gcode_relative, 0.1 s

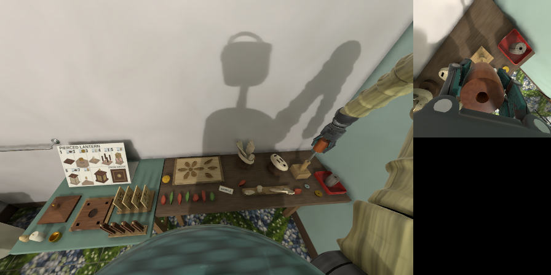R 636 -750 306, 4 -6 -100, -90 -43 -1, 55. Camera 133 -9 916, 72 -7 -69, -9 -100 0

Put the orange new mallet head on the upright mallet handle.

G91 G1 X0.4 Y-0.2 Z-2.7 A0.0 B0.0 C0.0 S43.6
